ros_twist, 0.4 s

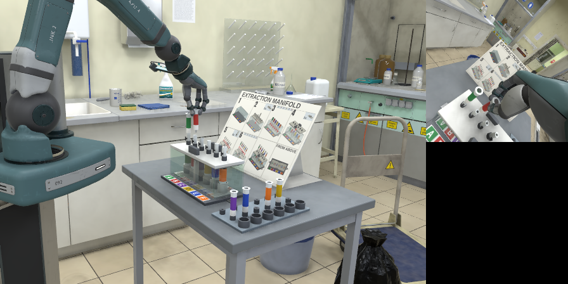R 208 498 238, 1 6 -100, 33 94 6, 6, tips 15 36 124, 24 55 125, 6 58 125. Base. Camera 827 -632 464, -43 87 -25, 89 45 3

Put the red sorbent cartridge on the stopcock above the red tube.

twist: {linear: {x: 0.000, y: 0.000, z: -0.007}, angular: {x: -0.02, y: 0.02, z: 0.00}}
gripper: {position: 0.000}
thumb: {thumb_x: 0.000, thumb_y: 0.000, thumb_z: 0.000}
index: {index_x: 0.000, index_y: 0.000, index_z: 0.000}
middle: {middle_x: 0.000, middle_y: 0.000, middle_z: 0.000}
cmd_vel: {linear: {x: 0.000, y: 0.000}, angular: {z: 0.000}}
